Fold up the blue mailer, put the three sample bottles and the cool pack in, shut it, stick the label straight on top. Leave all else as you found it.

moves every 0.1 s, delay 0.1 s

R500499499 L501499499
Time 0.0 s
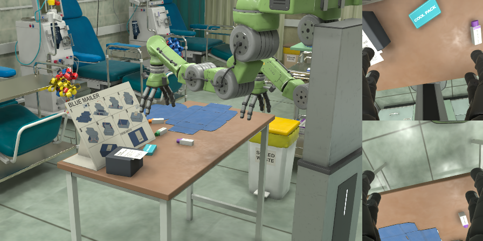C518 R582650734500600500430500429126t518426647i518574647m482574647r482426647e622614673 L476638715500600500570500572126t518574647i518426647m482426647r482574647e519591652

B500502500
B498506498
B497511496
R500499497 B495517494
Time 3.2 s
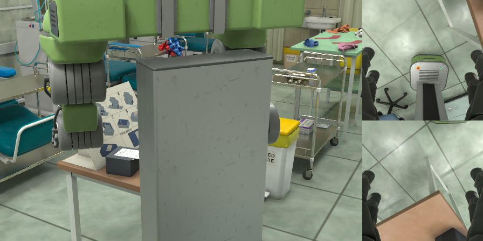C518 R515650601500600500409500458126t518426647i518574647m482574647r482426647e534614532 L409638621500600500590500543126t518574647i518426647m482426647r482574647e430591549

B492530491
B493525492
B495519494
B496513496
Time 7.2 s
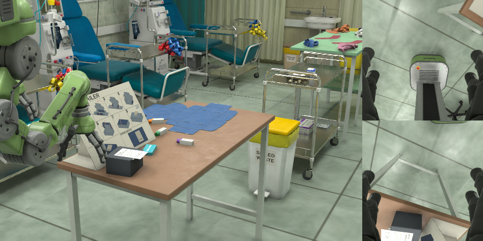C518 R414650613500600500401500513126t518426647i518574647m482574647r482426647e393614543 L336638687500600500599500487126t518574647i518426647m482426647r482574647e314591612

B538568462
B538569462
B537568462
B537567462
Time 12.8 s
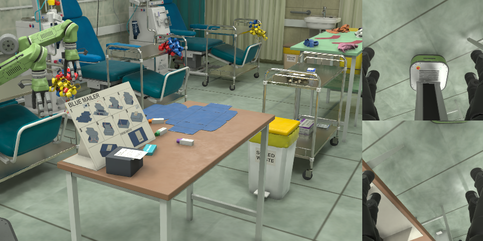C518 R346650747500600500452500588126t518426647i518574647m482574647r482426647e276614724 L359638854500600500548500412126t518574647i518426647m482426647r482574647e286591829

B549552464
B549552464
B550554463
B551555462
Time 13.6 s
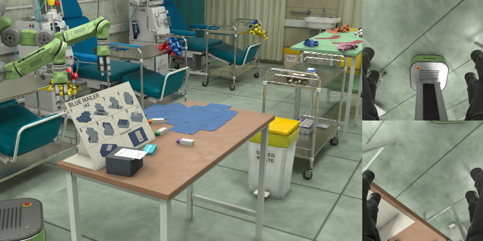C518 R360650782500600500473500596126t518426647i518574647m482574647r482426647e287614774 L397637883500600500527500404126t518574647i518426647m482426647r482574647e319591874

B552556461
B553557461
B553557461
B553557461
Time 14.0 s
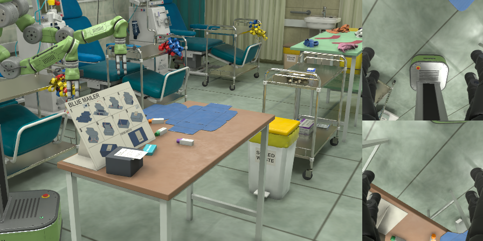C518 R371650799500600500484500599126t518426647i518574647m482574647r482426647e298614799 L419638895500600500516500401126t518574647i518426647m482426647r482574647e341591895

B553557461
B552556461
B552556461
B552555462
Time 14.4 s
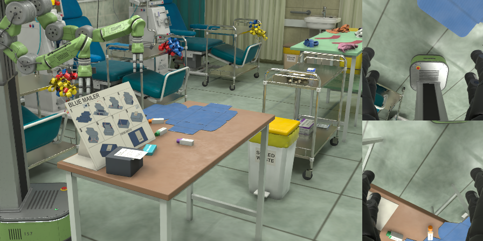C518 R384650814500600500496500600126t518426647i518574647m482574647r482426647e311614823 L443638905500600500504500400126t518574647i518426647m482426647r482574647e365591914

B551554463
B549553464
B548553464
B547551465
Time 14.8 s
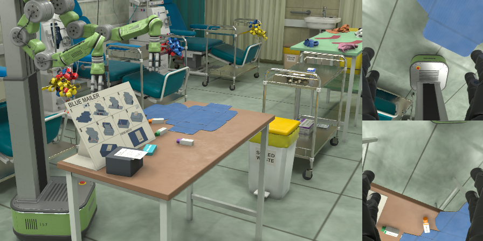C518 R398650828500600500507500600126t518426647i518574647m482574647r482426647e326614845 L466638911500600500493500400126t518574647i518426647m482426647r482574647e390591929

B546550465
B545548467
B544548468
B542546469
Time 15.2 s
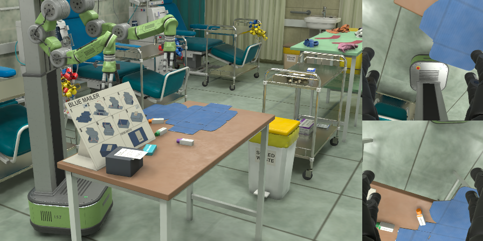C518 R411650838500600500517500599126t518426647i518574647m482574647r482426647e342614863 L488638914500600500483500401126t518574647i518426647m482426647r482574647e414591940

B540544469
B539542471
B537541472
B535539474
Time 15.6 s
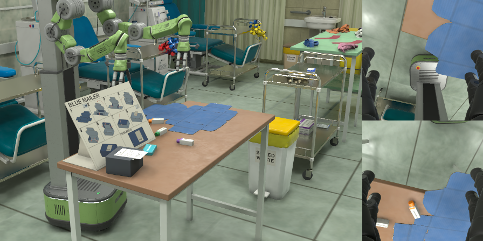C518 R424650847500600500526500597126t518426647i518574647m482574647r482426647e357614877 L507638915500600500475500403126t518574647i518426647m482426647r482574647e436591947

B533537475
B532534477
B530532478
B527530480
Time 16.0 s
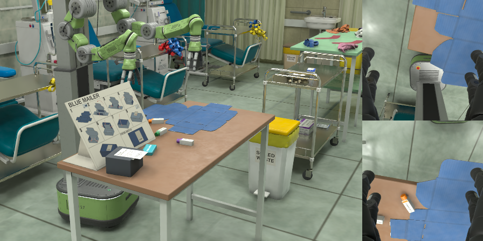C518 R435650852500600500533500594126t518426647i518574647m482574647r482426647e371614889 L523638915500600500468500405126t518574647i518426647m482426647r482574647e455591952

B524528481
B523526482
B520523484
B518520487
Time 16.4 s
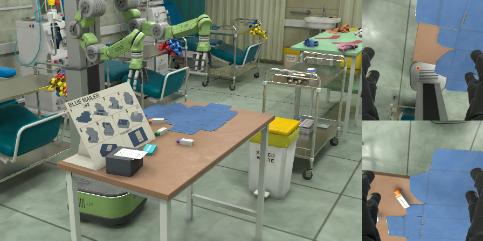C518 R444650856500600500538500592126t518426647i518574647m482574647r482426647e382614896 L535638914500600500462500407126t518574647i518426647m482426647r482574647e470591955

B516517489
B514515490
B511513491
B508510493
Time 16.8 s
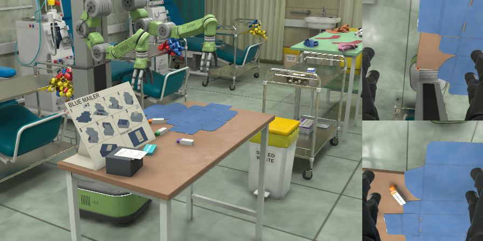C518 R449650858500600500541500591126t518426647i518574647m482574647r482426647e390614901 L543638913500600500459500409126t518574647i518426647m482426647r482574647e480591956

B506507495
B504505497
hold
hold
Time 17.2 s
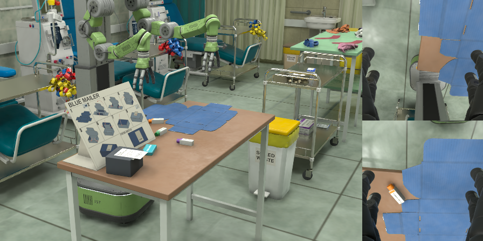C518 R451650859500600500542500591126t518426647i518574647m482574647r482426647e393614903 L545638912500600500458500409126t518574647i518426647m482426647r482574647e483591957

hold
B504502499
B513508497
B522514495
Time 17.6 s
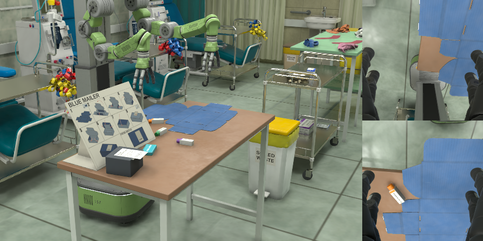C518 R451650859500600500542500591126t518426647i518574647m482574647r482426647e394614903 L545637912500600500458500409126t518574647i518426647m482426647r482574647e484591957

B525516494
B519512496
hold
hold
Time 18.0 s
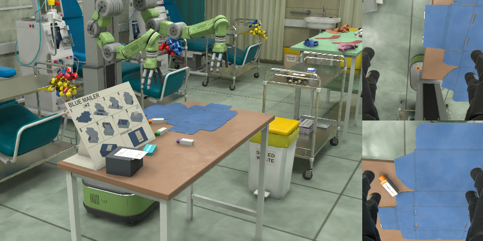C518 R463651860499600500544500590126t518426647i518574647m482574647r482426647e403614904 L558639912499600500457500410126t518574647i518426647m482426647r482574647e495591957

hold
hold
hold
hold
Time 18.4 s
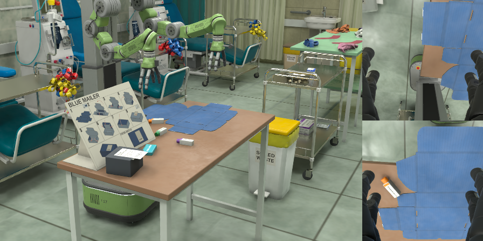C518 R459650860501600500544499590126t518426647i518574647m482574647r482426647e403614905 L553636911501600500457500410126t518574647i518426647m482426647r482574647e494591957

hold
hold
hold
hold
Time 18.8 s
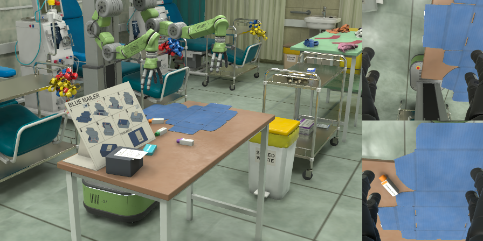C518 R462651860499600500544500590126t518426647i518574647m482574647r482426647e404614904 L556638911500600500457500410126t518574647i518426647m482426647r482574647e495591957

R489497470487490507500t500502500i500498500m500498500r500502500e506496496 L522498521506501488500t500498500i500502500m500502500r500498500
R484494438474480516500t500508500i500492500m500492500r500508500e510496492 L550499540513501476500t500492500i500508500m500508500r500492500
R486487427469476520500t500512500i500488500m500488500r500512500e511498491 L562494548516502472500t500488500i500512500m500512500r500488500
R489478428469475522500t500511500i500489500m500489500r500511500e511503493 L562487548516503471500t500489500i500511500m500511500r500489500e501507504
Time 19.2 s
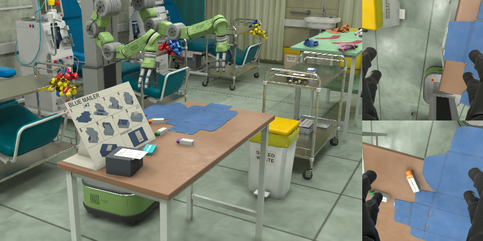C518 R456649843488596477525526593121t518431647i518569647m482569647r482431647e405613903 L569637922521597511458520411122t518569647i518431647m482431647r482569647e495593958

R492467430469475524500t500508500i500496500m500496500r500504500 L560478548517504471500t500491500i500511500m500511500r500489500
R495459434469475526500t500504502i500489502m500489502r500511502 L554471546517505470500t500494500i500511500m500511500r500489500
R500453439470476527500t500495500i500499500m500499500r500501500e505503497 L549463544517506470500t500496500i500511500m500511500r500489500e499519511
R506447444471476529500t500499499i500498499m500498499r500502499 L546458541518506471500t500495500i500511500m500511500r500489500
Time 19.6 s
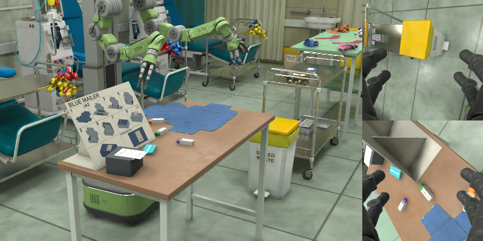C518 R453634812474570433477563574101t518441648i518558648m482558648r482442648e410614899 L595627942558576530468555423096t518557647i518445647m482445647r482555647e495596963

R514443450472477531500t500501498 L542454537519507472500t500493500i500511500m500511500r500489500
R521441456472477533500t500504500i500497500m500497500r500503500 L539451532520509472500t500492500i500511500m500511500r500489500
R527442464473478534500t500518501i500474500m500474500r500526500 L533449527521511473500t500492500i500512500m500512500r500488500
R532443471474478535500t500501500i500501500m500501500r500499500 L527447522522513474500t500492500i500505500m500505500r500495500
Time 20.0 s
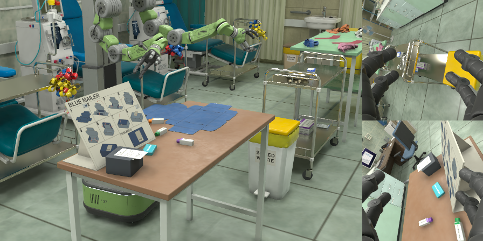C518 R460610790479526406428561533099t518441647i518557647m482557647r482443647e414614896 L614607956585537537488582444076t518550647i518458647m482458647r482542647e495603968

R537447478475479537500i500505499m500505499r500495499 L521449517523514476500t500491500i500505500m500505500r500495500
R542451485475480539500t500492499 L516452511524515478500t500491500
R547460492476480539500 L510459503526517481500t500501500i500503500m500503500r500497500
R553468497476480540500 L505467497528519483500t500493499i500515497m500515497r500485497
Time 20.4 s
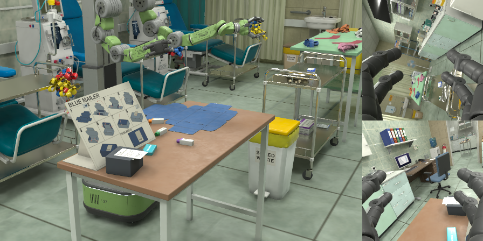C518 R477587781505487401402517493098t518442647i518556647m482556647r482444647e417614893 L623585962597497523509597475060t518539647i518463647m482463647r482536647e493607974

R556478504477481541500 L500478490529521487500t500497500i500501500m500501500r500499500
R555488509478481540500 L496489486528521490500t500492499i500508499m500508499r500492499
R545497512482483533500 L493498486524518494500t500499500i500493501m500493501r500507501
R535504512486486526500 L491504488519514497500
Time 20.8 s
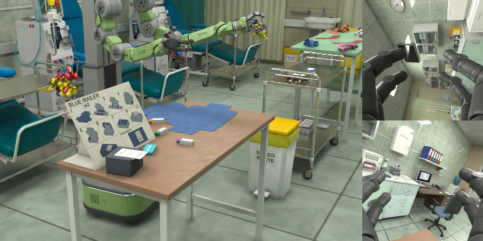C518 R501579783542472414415456472099t518442647i518557646m482557646r482443646e419612889 L624577956597478490523597510048t518535646i518470646m482470646r482530646e490608982

R530507512489488522500 L491507489516512498500
R531510514488488523500 L490512488517513499500
R538519520486485529500 L485523484521516502500
R543528527483482534500 L480535480524519506500
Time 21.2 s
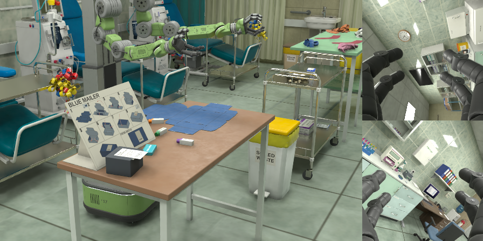C518 R516583789565477428441425471099t518442647i518557646m482557646r482443646e420607888 L620582950593482467529591530055t518535646i518465647m482465647r482535647e486593986

R543536535482478536500 L475544479526520509500
R540544541482476537500e508485494 L471553481527520511500e497499504
R533551546483475537500 L467557485527519512500e493506505
R526556549483474537500e510497495 L463559489527519513500e493513503
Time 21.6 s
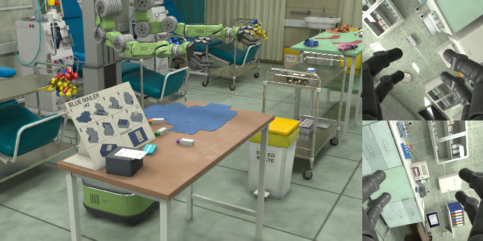C518 R535600804589502455495401484099t518442647i518557646m482557646r482443646e422599886 L608602940580510440530578554055t518535646i518465647m482465647r482535647e483586989

R518558552483472536500 L459561494527518515500
R510558553484471535500 L457559499527517516500
R500555553484470534500 L455555505527516516500
R492555553484469534500 L453554511527515516500
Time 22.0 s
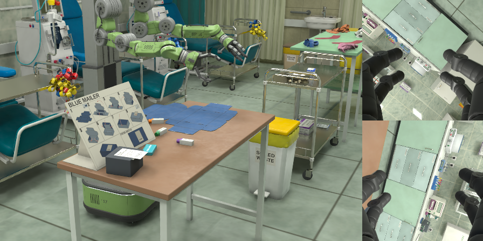C518 R542626827589542486544412516099t518442647i518557646m482557646r482443646e425598885 L590628938557550435532559574055t518535646i518465647m482465647r482535647e479588990

R483551550485468533500 L452549518527514516500
R474548547485468533500e514497501 L451546524527514517500
R465542540486468532500 L452540531528512517500
R459537532486467532500 L453534539528511516500
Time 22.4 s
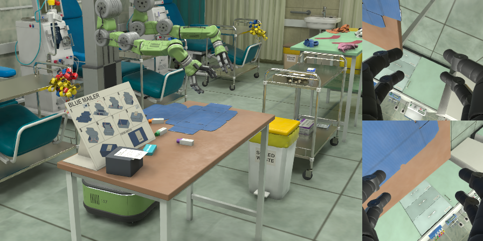C518 R533648848561579507562447558099t518442647i518557646m482557646r482443646e430596886 L569650947529583452538536585055t518535646i518465647m482465647r482535647e475590990

R451530521487467533500e514495501 L455527548529510516500
R449522511489470531500 L460520550527508515500
R466511504493482520500 L476510533517504510500
R486504502497493509500 L490504513507501504500
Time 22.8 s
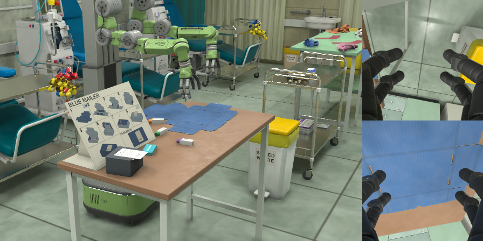C518 R513660855518598509545483588099t518442647i518557646m482557646r482443646e434594887 L551661967506599485544511589055t518535646i518465647m482465647r482535647e472591990

Le502529498
L500500500501500500500
R499501500 L500500500
R498504500e501504499 L499504500e502508499
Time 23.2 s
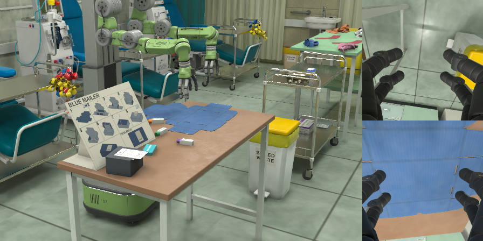C518 R511661855514599508543486589099t518442647i518557646m482557646r482443646e435594888 L551661969504599488544509589055t518535646i518465647m482465647r482535647e472591990

R498511500e501512499 L499510500e501515500
R499519500e501520499 L499518500e501521500
R500524500e502524499 L500523500e502524500
R499528501e501526499 L499528500e502526500
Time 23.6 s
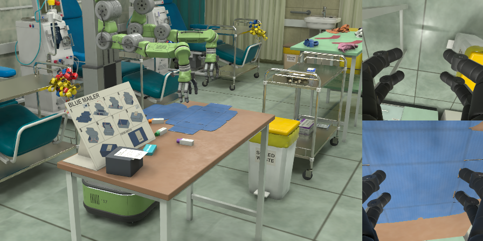C518 R511667855514599508543486589099t518442647i518557646m482557646r482443646e435598887 L550667969504599488544509589055t518535646i518465647m482465647r482535647e472597990

R499527501e501526500 L499527500e501526500
R499524500e501524499 L499525500e501525500
R499523500e501523499 L499523500e502524500
R499522500e501523499 L499522500e501523500
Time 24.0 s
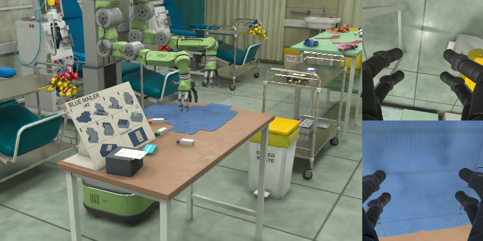C518 R511679855514599508543486589099t518442647i518557646m482557646r482443646e435609887 L551679969504599488544509589055t518535646i518465647m482465647r482535647e472608990

R499517501e501521500 L499517500e501521500
R499509500e501515500 L499510500e501515500
R499503500
hold
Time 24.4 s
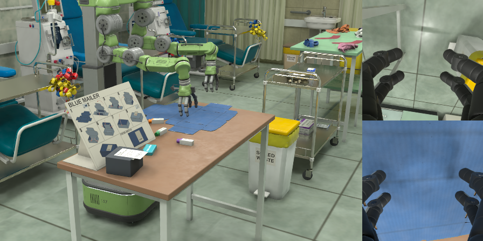C518 R511685855514599508543486589099t518442647i518557646m482557646r482443646e435618887 L551686969505599488544509589055t518535646i518465647m482465647r482535647e472616990

hold
hold
hold
R515489489498500504500e524496490 L486487508488498506500t500495500i500505500m500505500r500495500e501501500
R531481477495501509500e547491481 L472474515477495512500e491507517
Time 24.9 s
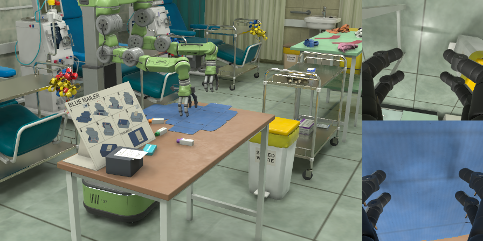C518 R511685855514599508543486589099t518442647i518557646m482557646r482443646e435618887 L551686969504599488544509589055t518535646i518465647m482465647r482535647e472617990

R537489474494501510500e554490479 L466469518472494515500t500495500i500505500m500505500r500495500e490509519
R529507480494501508500e545492483 L465471517471494516500t500495500i500505500m500505500r500495500e497504511
R516518489496501504500e526499491 L465470517471495516500t500496499i500506499m500506499r500494499e495503517
R504523496 L467472516473495514500t500485496i500521494m500521494r500479494e496504515
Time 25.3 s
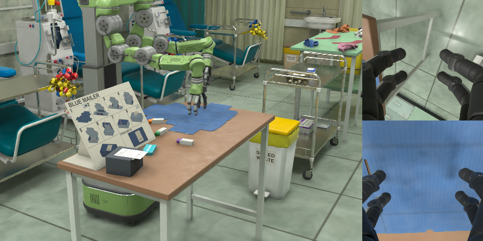C518 R524682845501600502545498589099t518442647i518557646m482557646r482443646e454614879 L537674974488588453531548582044t518530647i518470647m482470647r482530647e467619997

R498521500 L477482511483497509500t500497499i500505499m500505499r500495499e499503509
R498513500 L491492505493499504500t500502501i500497501m500497501r500503501e503500504
R499507500 Le505499501
hold
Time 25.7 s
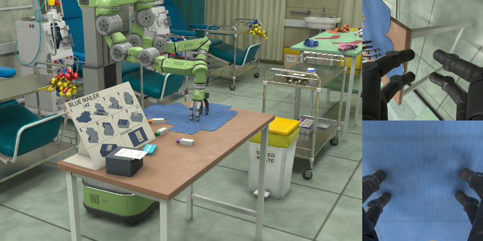C518 R525690844500600500546500589099t518442647i518558646m482558646r482443646e457617878 L528666978481571432520570568028t518523645i518479645m482479645r482521645e465620999

L500500499
hold
Rr500500501 L498500499499500500500
R498506501e500501500 L491506501494499502500e496507502
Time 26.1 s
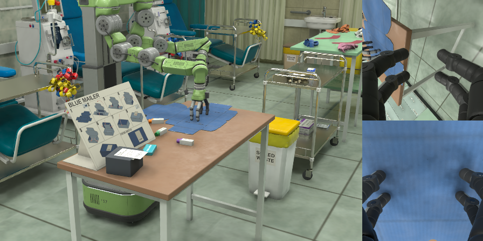C518 R526690844501600500546500589100t518442647i518558646m482558646r482442646e457617878 L528666978480571432520571568038t518527646i518473646m482473646r482527646e466620999

Re502501499 L483513502488498503500e493512504
R498506502i500500501m500501501 L479517501485498504500e491512503
R497506505i500501501 L480518499484498504500
R496507511 L480520497485498504500
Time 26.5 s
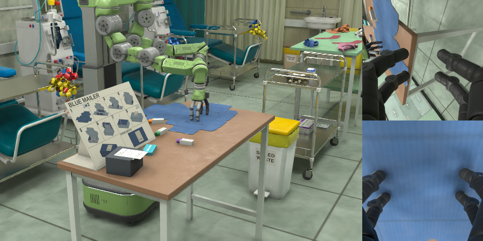C518 R526690845501600500546500589099t518442647i518557646m482558647r482442647e457616879 L523670978479559422515581557038t518527646i518473646m482473646r482527646e463624999

R493507518 L481520496485498503500
R491507526500499502500m500499499 L481520494486498503500
R490507532i500504500r500503500 L483520492487498503500
R489507537500499501500r500504500 L485521489487498503500
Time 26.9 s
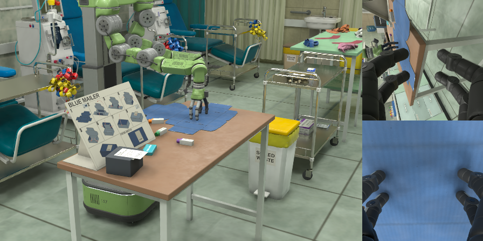C518 R525690850501600500545499589098t518442647i518556647m482559647r482439647e454618882 L515678976479539410509592538038t518527646i518473646m482473646r482527646e461628999

R488507540i500505500 L487521487488499503500
R488507543500499501500r500504501 L488520485489499503500
R488506544i500504500 L490519484491499502500
R488506544500499501500r500504501 L491519483492498501500
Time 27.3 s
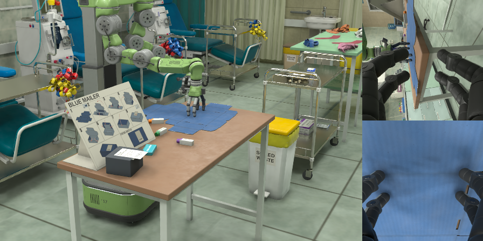C518 R521690866501600500545499590101t518441647i518558647m482558646r482441646e448621890 L509687971480521404504598521038t518527646i518473646m482473646r482527646e461634999

R488507542 L493517483493498501500
R488506539500499501500t500501500r500505501e488509516 L496511489496499501500e499507498
R489506535i500502500 L498504496
R491506529500499502500
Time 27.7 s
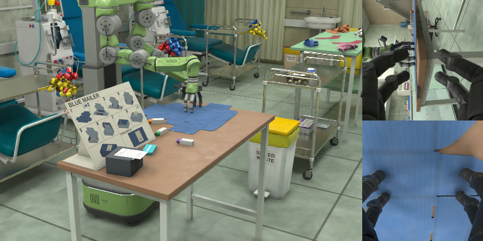C518 R518690882502600500544500590101t518441647i518559647m482558646r482441646e441624898 L506693964481511402502599511038t518527646i518473646m482473646r482527646e461640999

R492506523t500501500i500501500r500505501
R494506516501499501500i500499500
R495506510i500498500m500502501
R496503505
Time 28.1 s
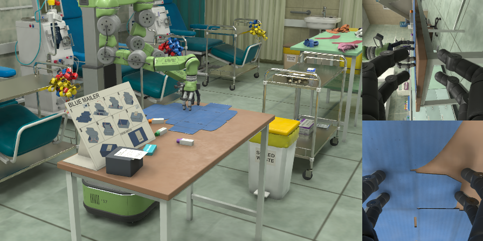C518 R516690892501600499543500590102t518441646i518560647m482557646r482440646e439624902 L506693964481511402502599511038t518527646i518473646m482473646r482527646e461640999

R497499503r500508501
R497497502i500499500m500501500
R498495501
R498495500r500499500
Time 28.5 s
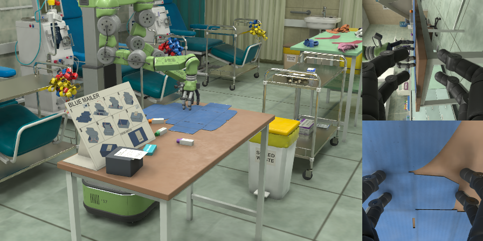C518 R515690893500600500542500591100t518442646i518559647m482558647r482445647e438624902 L506693964481511402502599511038t518527646i518473646m482473646r482527646e461640999

Rr500496500
hold
hold
hold
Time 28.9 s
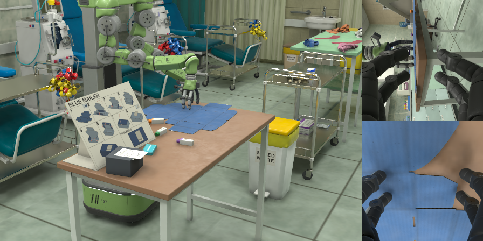C518 R515688893500600500542500591100t518442647i518558646m482558647r482443647e438624902 L506693964481511402502599511038t518527646i518473646m482473646r482527646e461640999

R505498477
R510496455500501500500
R512494444
R512494444500501500500
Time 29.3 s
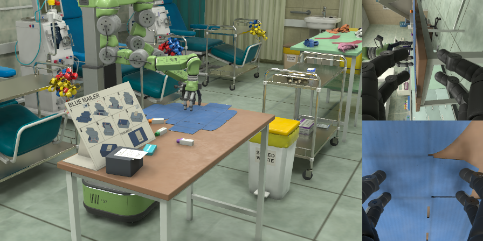C518 R518687881500600500543500590100t518442647i518558646m482558647r482443647e442623898 L506693964481511402502599511038t518527646i518473646m482473646r482527646e461640999

R511494445
R511494445499501499500
R511494445
R511495448499501499500
